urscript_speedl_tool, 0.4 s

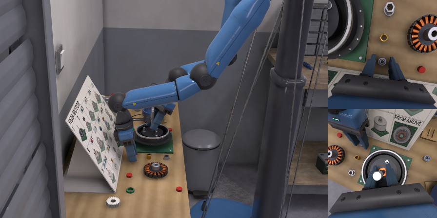R -22 755 1533, -44 86 -26, -52 0 86, 23. L -89 822 1403, 24 97 1, 2 0 -100, 38. Base. Camera 838, 1 41 91, 100 -3 0

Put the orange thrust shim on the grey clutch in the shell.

speedl(in_tool([-0.016, 0.000, 0.026, 0.00, 0.00, 0.00]), a=5) # right
rq_move(203) # right
speedl(in_tool([0.000, 0.000, 0.000, 0.00, 0.00, 0.00]), a=5) # left
rq_move(153) # left
set_base([0.000, 0.000, 0.000])
